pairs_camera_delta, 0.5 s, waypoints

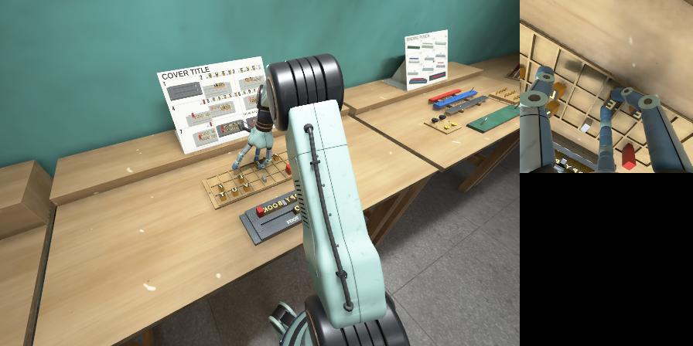R -14 -38 823, -18 76 62, 88 -16 45, 67, tips 0 -87 145, 16 8 147, -17 9 148. Base. Camera 577, 0 -72 -69

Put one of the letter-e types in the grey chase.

position x=+28 y=+19 z=-68 rotation rx=+2.4 ry=-0.7 rz=+0.8 grip=-15 thumb thumb_x=+0 thumb_y=+0 thumb_z=+0 index index_x=-9 index_y=+0 index_z=-4 middle middle_x=+9 middle_y=-1 middle_z=-3
